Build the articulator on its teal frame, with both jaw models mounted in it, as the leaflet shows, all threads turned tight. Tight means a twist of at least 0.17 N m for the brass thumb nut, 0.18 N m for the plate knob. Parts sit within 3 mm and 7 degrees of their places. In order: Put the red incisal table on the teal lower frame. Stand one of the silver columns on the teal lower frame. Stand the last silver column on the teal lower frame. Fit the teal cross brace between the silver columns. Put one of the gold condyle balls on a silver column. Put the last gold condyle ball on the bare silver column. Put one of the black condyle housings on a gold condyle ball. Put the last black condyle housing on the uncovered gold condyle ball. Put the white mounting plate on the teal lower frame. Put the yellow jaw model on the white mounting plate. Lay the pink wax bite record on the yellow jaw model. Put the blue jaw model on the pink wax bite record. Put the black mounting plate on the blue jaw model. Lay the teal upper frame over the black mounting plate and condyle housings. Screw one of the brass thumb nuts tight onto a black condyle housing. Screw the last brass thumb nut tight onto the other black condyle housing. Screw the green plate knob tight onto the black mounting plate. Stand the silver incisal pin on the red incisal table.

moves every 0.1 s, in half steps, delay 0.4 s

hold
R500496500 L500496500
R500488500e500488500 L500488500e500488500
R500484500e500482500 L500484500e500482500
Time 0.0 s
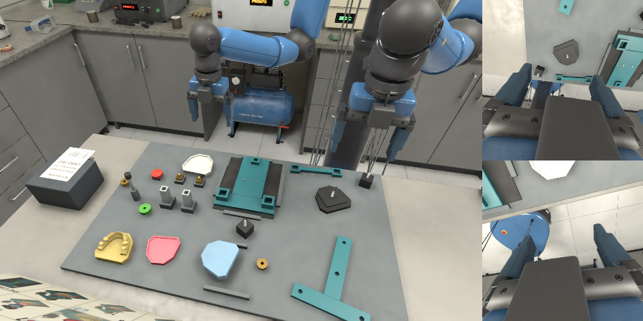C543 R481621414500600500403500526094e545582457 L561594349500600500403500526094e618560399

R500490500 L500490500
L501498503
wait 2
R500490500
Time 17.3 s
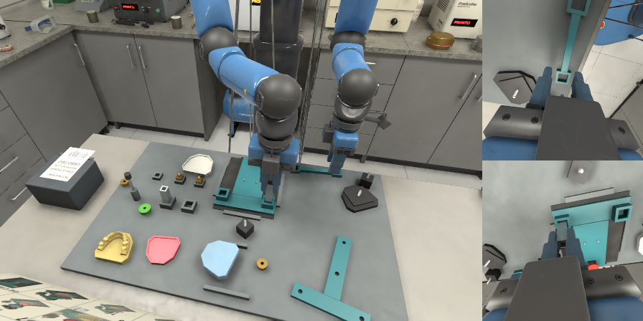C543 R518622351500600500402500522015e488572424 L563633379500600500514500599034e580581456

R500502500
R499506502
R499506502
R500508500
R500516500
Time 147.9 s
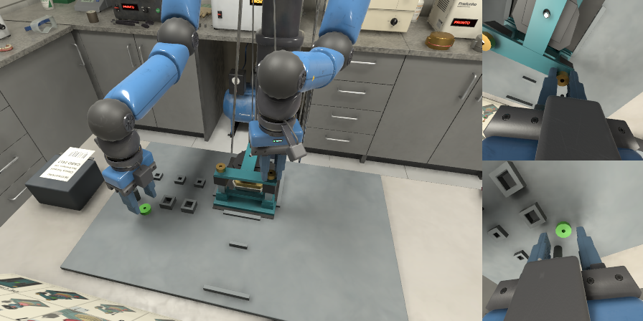C543 R444632348500600500453500412044e462566425 L518613351500600500600500500019e558572418

hold
L500498500500492500500
L500498500500450500500
L500496500500406500500
R500500500 L500498500500388500500
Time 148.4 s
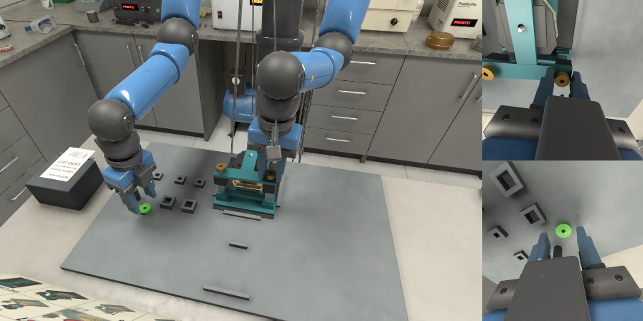C543 R444632348500600500453500412044e462566425 L518613351500600500595500470027e558573418

L500498500500384500500
L500500500500382500500
L500500500500382500500
L500500500500382500500
L500498500500382500500
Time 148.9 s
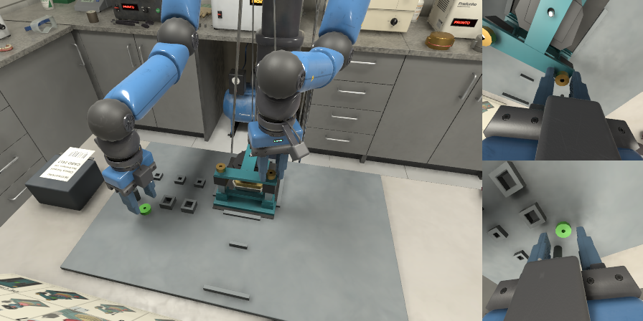C543 R444632348500600500453500412044e462566425 L518613351500600500596500528027e558572418

L502498501500384500500
L502500501500384500500
L500500500500382500500
L500500500500382500500
L499500502500382500500
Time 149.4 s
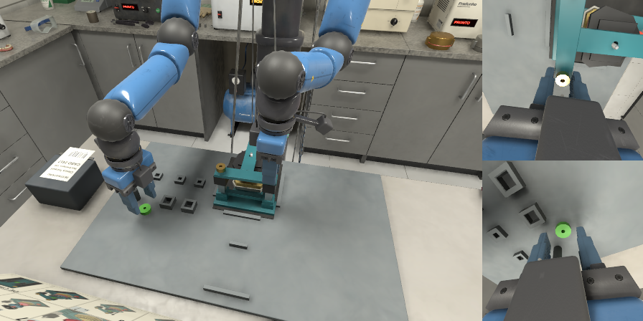C543 R444632348500600500453500412044e462566425 L518613351500600500516500599027e558572418

L499500502500382500500
L500498500500384500500
L500498500500384500500
L502500501499382502500
L502500501499382502500
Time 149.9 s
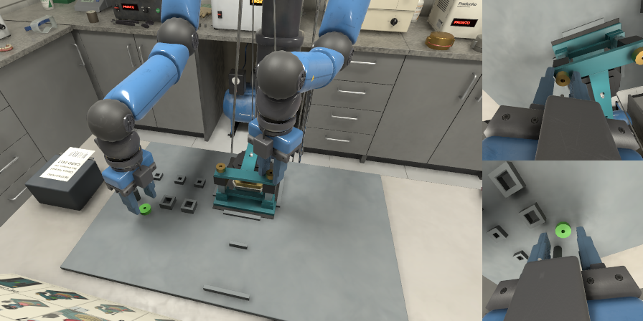C543 R444632348500600500453500412044e462566425 L518613351500600500418500558027e558572418

L500500500500382500500
L500498500500384500500
L500498500500384500500
L500500500500382500500
L500500500500382500500
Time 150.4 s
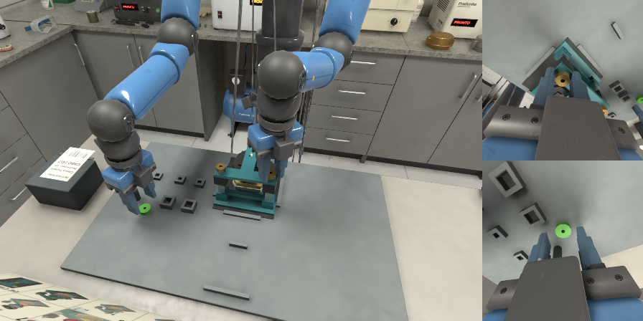C543 R444632348500600500453500412044e462566425 L518613351500600500413500451027e558573418

L499500502500384500500
L499500502500382500500
L500498500500390500484
L500498500499432502500
hold
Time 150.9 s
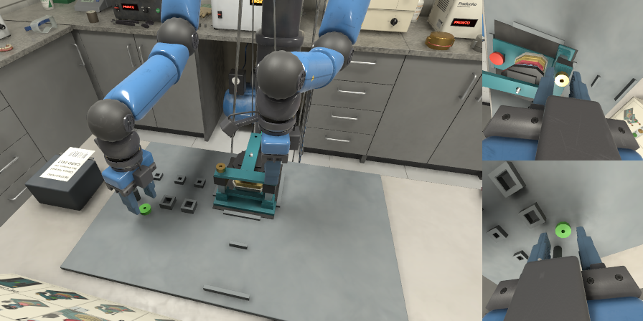C543 R444632348500600500453500412044e462566425 L518613351500600500506500400027e558572418

L502500501500498500500
hold
hold
hold
hold
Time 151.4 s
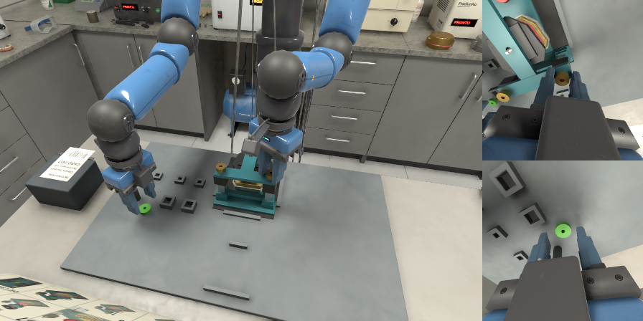C543 R444632348500600500453500412044e462566425 L518613351500600500572500431021e558573418

L500500500500548500500
L499502502500598500500
L499502502500616500500
L499502502500618500500
L500502500500618500500
L501502503500616500500
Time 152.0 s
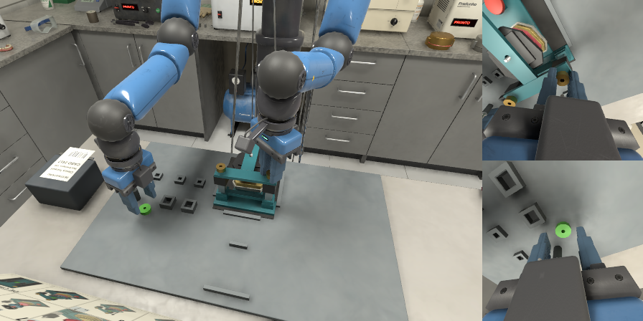C543 R444632348500600500453500412044e462566425 L518613351500600500552500415021e558572418

L501502503500618500500
L499502502500618500500
L500502500501618498500
L502502501501618498500
L501502503500616500500
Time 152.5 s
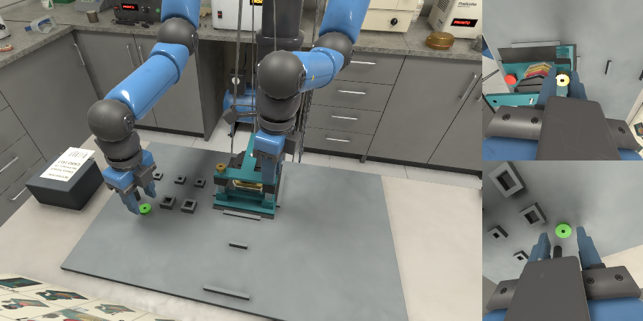C543 R444632348500600500453500412044e462566425 L518613351500600499446499416021e558573418

L501502503500616500500
L502502501501618498500
L502502501501618498500
L502502501501618498500
L502502501501618498500
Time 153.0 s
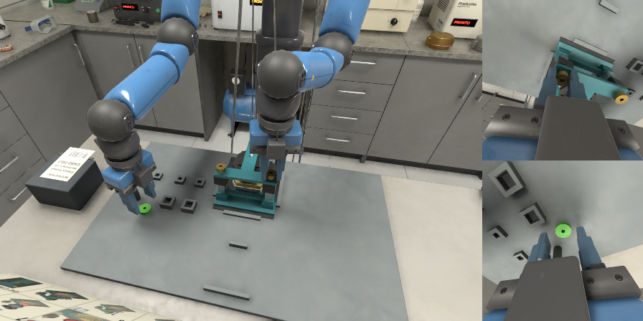C543 R444632348500600500453500412044e462566425 L518613351500600499401500512021e558573418

L502502501501618498500
L500502500500618500500
L500502500500616500500
L502502501501616498500
L500502500501618498500
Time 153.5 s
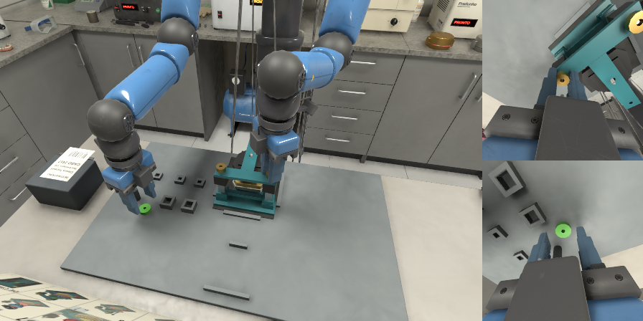C543 R444632348500600500453500412044e462566425 L518613351500600499468501595021e558573418

L500502500500618500500
L500502500500616500500
L500502500500618500500
L500502500500618500500
L500502500500610500510
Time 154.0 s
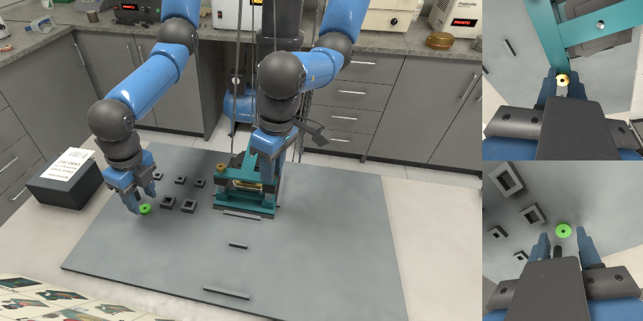C543 R444632348500600500453500412044e462566425 L518613351500600500571500570021e558572418

L500502500500568500507
L500502500500522500500
hold
L500500500500500500500
hold
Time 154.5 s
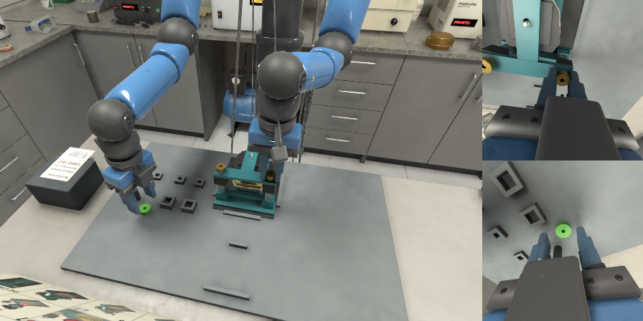C543 R444632348500600500453500412044e462566425 L518613351500600500596500473021e558572418

L500498500500492500500
L501498503500450500500
L501498503500406500500
L500498500500386500500
L500498500500382500500
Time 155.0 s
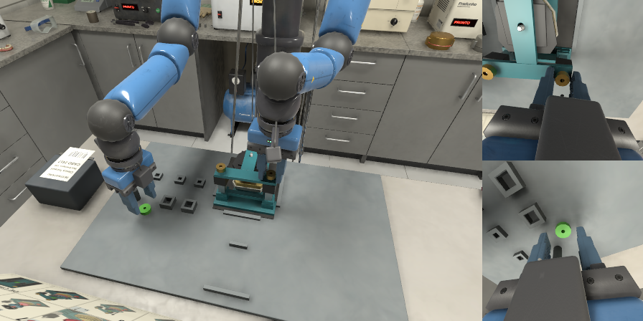C543 R444632348500600500453500412044e462566425 L518613351500600500595500470028e558572418

L500500500500382500500
L500500500500384500500
L500500500500384500500
L500498500500382500500
L499498502500382500500
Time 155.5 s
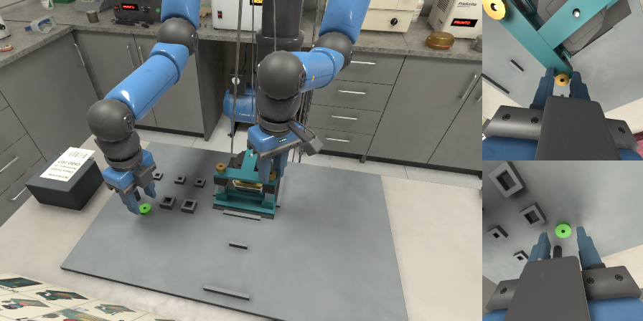C543 R444632348500600500453500412044e462566425 L518613351500600500581500558028e558573418

L500500500500382500500
L502500501500382500500
L502500501500384500500
L500500500500384500500
L500500500500382500500
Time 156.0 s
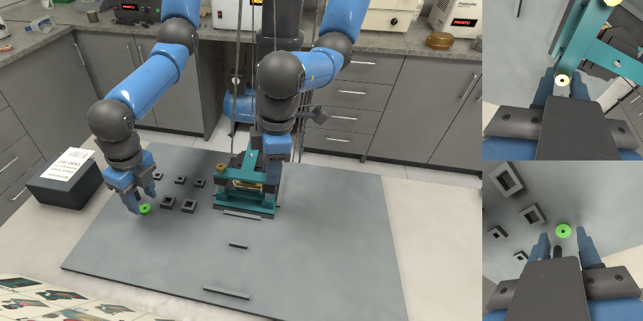C543 R444632348500600500453500412044e462566425 L518613351500600500483500599028e558572418

L500498500499382502500
L499498502499384502500
L499500502502384501500
L500500500502382501500
L500500500500382500500
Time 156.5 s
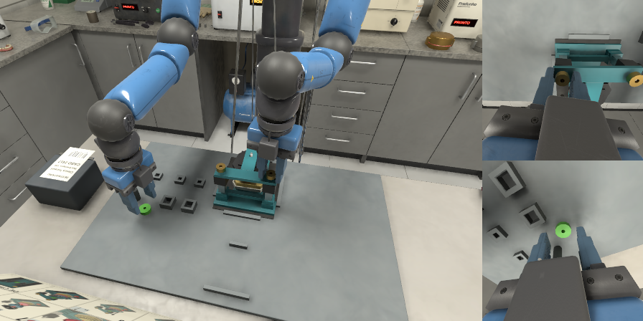C543 R444632348500600500453500412044e462566425 L518613351500600500404500527028e558572418

L500500500500382500500
L502500501500384500500
L502498501500384500500
L500498500500382500500
L500500500500382500500
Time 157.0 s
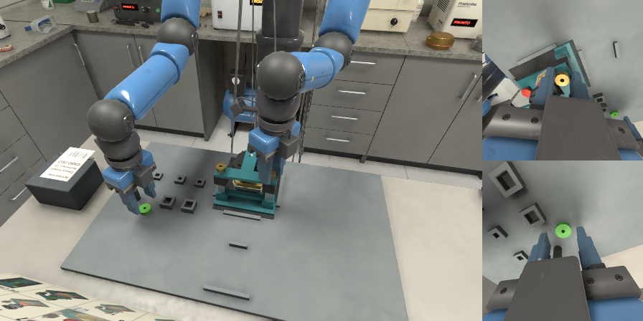C543 R444632348500600500453500412044e462566425 L518613351500600500434500425028e558572418

L500500500500382500500
L500500500500390500484
L500498500500432500500
hold
hold
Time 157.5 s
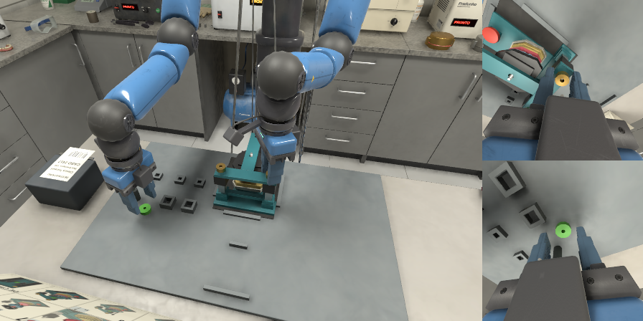C543 R444632348500600500453500412044e462566425 L518613351500600500538500408028e558572418

hold
hold
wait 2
L499500502500550500500
L500502500498598499500
L500502500500616500500
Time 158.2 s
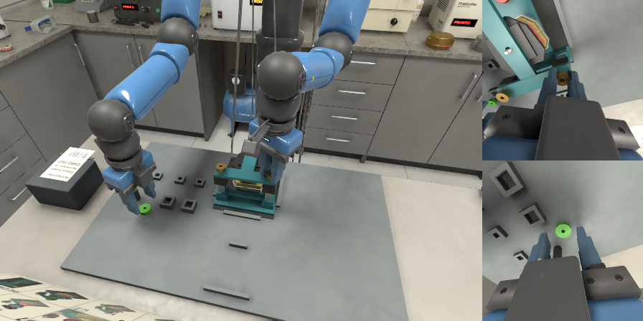C543 R444632348500600500453500412044e462566425 L518613351500600500572500431020e558572418

L500502500500618500500
L499502502500618500500
L499502502500616500500
L502502501500618500500
L502502501500618500500
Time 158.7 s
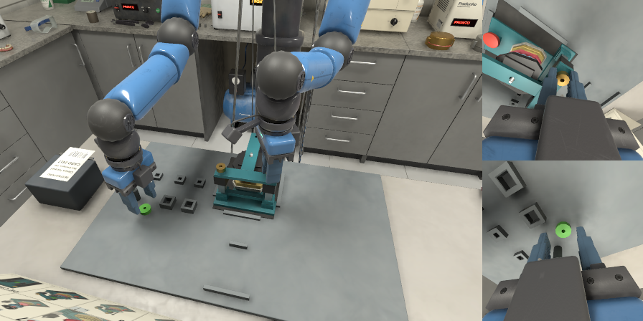C543 R444632348500600500453500412044e462566425 L518613351500600500510500400020e558572418

L502502501500616500500
L500502500501616498500
L500502500501618498500
L502502501500618500500
L502502501500618500500
